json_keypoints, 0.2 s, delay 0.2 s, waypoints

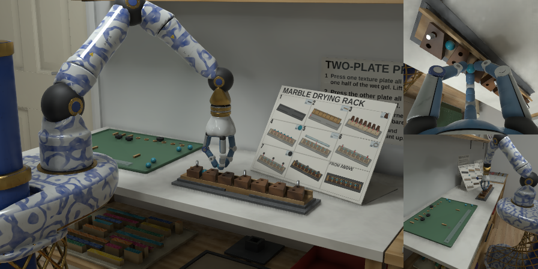R 417 -265 77, -1 0 -100, 19 -98 0, 15, tips 0 -16 146, 14 8 146, -14 7 146. Base. Camera -942 -1125 597, 80 54 -26, 56 -83 -1
{"arm": {"points": [418.3, -265.2, 196.7, 414.0, -248.2, 76.7, 420.5, -282.6, 76.7], "thumb": [0.0, -15.7, 146.0], "index": [13.8, 7.6, 146.0], "middle": [-13.6, 6.8, 146.1]}, "base": [0.0, 0.0, 0.000]}

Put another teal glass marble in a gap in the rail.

{"arm": {"points": [417.1, -265.4, 185.4, 414.7, -254.7, 65.5, 418.4, -274.7, 65.3], "thumb": [0.0, -11.0, 144.5], "index": [7.7, 2.9, 142.5], "middle": [-8.3, 3.9, 143.8]}, "base": [0.0, -0.1, 0.000]}
